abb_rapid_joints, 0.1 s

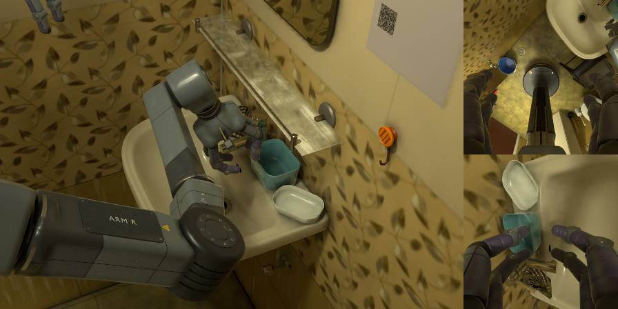R joints 39 47 -54 93 31 -85 -93, 721 -382 1005, 30 -33 -90, -58 68 -44, 36, tips 22 -28 176, 22 27 176, -22 27 176, -22 -27 176. L joints 120 32 -98 90 -65 98 -32, 535 17 1397, 0 0 -100, 0 -100 0, 151, tips 22 88 176, 22 -88 176, -22 -88 176, -22 88 176. Torso joints 828. Camera -205 -673 1905, 70 24 -68, 34 -94 2
T_ROB_R: MoveAbsJ [39.2,47.0,-53.5,93.3,31.4,-85.1,-92.7], vmax, fine, tool0;
T_ROB_R: g_MoveTo 35.8;
T_ROB_R: Set_thumb [22.1,-27.9,176.0];
T_ROB_R: Set_index [22.1,27.1,176.0];
T_ROB_R: Set_middle [-22.1,27.1,176.0];
T_ROB_R: Set_ring [-22.1,-27.2,176.0];
T_ROB_L: MoveAbsJ [119.8,31.8,-98.2,90.1,-64.8,97.8,-31.8], vmax, fine, tool0;
T_ROB_L: g_MoveTo 151.3;
T_ROB_L: Set_thumb [22.1,87.6,175.9];
T_ROB_L: Set_index [22.1,-87.6,175.9];
T_ROB_L: Set_middle [-22.1,-87.6,175.9];
T_ROB_L: Set_ring [-22.1,87.7,175.9];
Set_torso [828.4];

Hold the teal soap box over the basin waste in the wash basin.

T_ROB_R: MoveAbsJ [41.4,43.2,-55.9,85.8,28.4,-81.2,-94.5], vmax, fine, tool0;
T_ROB_R: g_MoveTo 35.6;
T_ROB_R: Set_thumb [22.1,-27.9,176.5];
T_ROB_R: Set_index [22.1,27.4,176.1];
T_ROB_R: Set_middle [-22.1,27.4,176.1];
T_ROB_R: Set_ring [-22.1,-27.5,176.1];
T_ROB_L: MoveAbsJ [119.8,31.9,-98.1,90.2,-64.8,97.8,-31.7], vmax, fine, tool0;
